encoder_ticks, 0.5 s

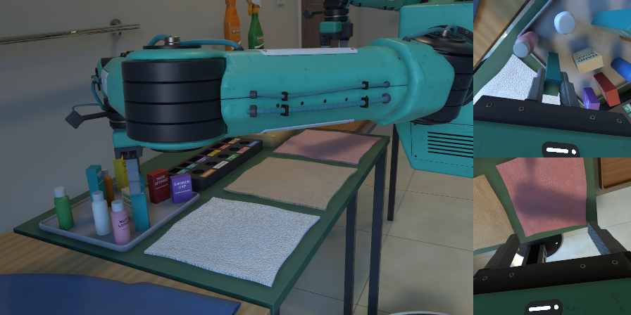R joints 114 60 -92 126 -69 98 -113, 431 -255 989, 0 0 -100, 0 -100 0, 110. L joints 103 67 -105 104 94 -86 80, 554 415 851, 0 1 -100, 69 -72 0, 22. Torso joints 493. Base. Camera -68 942 1173, 55 -77 -33, -82 -57 -6
3346,2729,998,3482,1260,3160,766,110,3217,2815,856,3229,3113,1070,2953,22,493,0,0,2048

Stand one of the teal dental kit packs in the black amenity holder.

3346,2729,998,3482,1260,3160,766,110,3217,2813,856,3226,3114,1070,2953,18,493,0,0,2048
